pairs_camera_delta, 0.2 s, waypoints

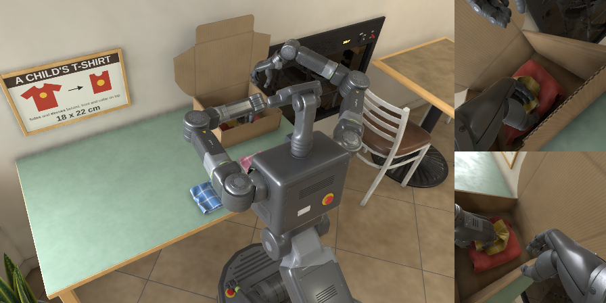R 155 -313 1686, -5 71 71, -93 -30 24, 31, tips 15 24 125, 21 70 125, 4 70 125, -12 71 122, -27 73 110. L 94 -133 1704, -4 71 71, 31 68 -66, 27, tips 15 -26 124, 21 -68 125, 4 -68 125, -13 -68 122, -27 -71 109. Base. Camera 1157, 4 -70 -71

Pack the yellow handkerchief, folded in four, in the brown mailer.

R: position x=-1 y=+1 z=+0 rotation rx=+0.0 ry=+0.6 rz=+0.6 grip=+1 thumb thumb_x=+0 thumb_y=+0 thumb_z=+0 index index_x=+0 index_y=+1 index_z=+0 middle middle_x=+0 middle_y=+1 middle_z=+0 ring ring_x=+0 ring_y=+0 ring_z=+0 little little_x=+0 little_y=+0 little_z=+0 | L: position x=-2 y=+1 z=+0 grip=+1 thumb thumb_x=+0 thumb_y=+1 thumb_z=+0 index index_x=+0 index_y=+0 index_z=+0 middle middle_x=+0 middle_y=+0 middle_z=+0 ring ring_x=+0 ring_y=+0 ring_z=+0 little little_x=+0 little_y=+0 little_z=+0 | base forward=+0 left=-1 turn_left=+0.0
